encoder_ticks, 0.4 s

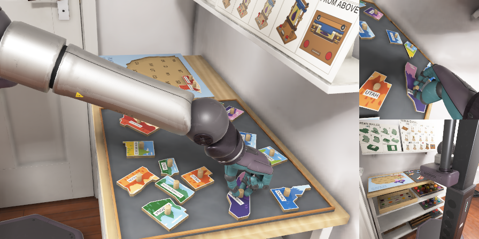R joints 83 89 66 67 -53 34 -41, 534 -428 32, 5 0 -100, 100 8 5, 8, tips 16 34 124, 24 57 126, 7 57 126, -10 40 66, -21 39 60. Torso joints 719. Base. Camera 165 -879 511, 37 79 -49, 92 -39 6
2993,3062,2804,2805,1449,2439,1582,8,16,34,124,24,57,126,7,57,126,-10,40,66,-21,39,60,719,0,0,2048

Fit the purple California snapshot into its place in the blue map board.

2991,3064,2803,2803,1449,2438,1581,0,16,44,121,23,51,124,6,51,123,-10,40,63,-20,39,57,719,0,0,2048
